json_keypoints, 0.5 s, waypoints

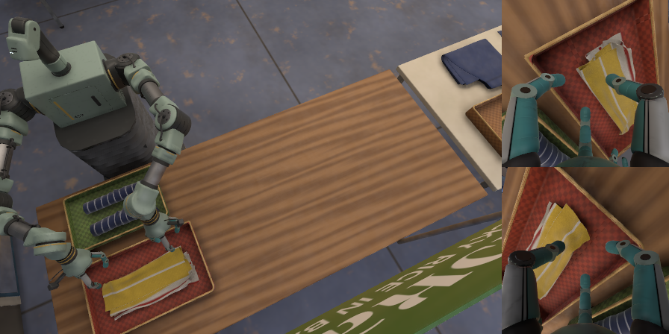R 699 -159 95, 41 4 -91, -90 -17 -41, 70, tips 0 -43 147, 37 21 147, -37 21 147. L 682 120 105, 38 3 -93, 92 8 38, 70, tips 0 43 146, 37 -22 147, -37 -21 146. Base. Camera 937 337 1203, -34 15 -93, 39 92 1
{"right": {"points": [649.9, -163.9, 204.9, 738.9, -151.7, 113.6, 658.4, -166.6, 77.1], "thumb": [0.0, -43.0, 147.0], "index": [37.1, 21.5, 146.5], "middle": [-37.0, 21.2, 146.6]}, "left": {"points": [636.6, 116.3, 216.5, 723.3, 123.8, 122.4, 640.6, 116.2, 88.4], "thumb": [0.0, 43.2, 146.5], "index": [36.9, -21.6, 146.5], "middle": [-36.9, -21.4, 146.5]}, "base": [0.0, 0.0, 0.000]}

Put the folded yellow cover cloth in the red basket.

{"right": {"points": [630.4, -165.4, 264.4, 716.7, -158.9, 170.0, 633.7, -167.1, 136.3], "thumb": [0.0, -43.1, 147.0], "index": [37.2, 21.7, 146.5], "middle": [-37.2, 21.2, 146.6]}, "left": {"points": [622.9, 126.5, 269.8, 708.1, 130.8, 174.2, 624.1, 126.2, 141.7], "thumb": [0.0, 43.3, 146.4], "index": [37.0, -21.8, 146.5], "middle": [-37.2, -21.8, 146.4]}}
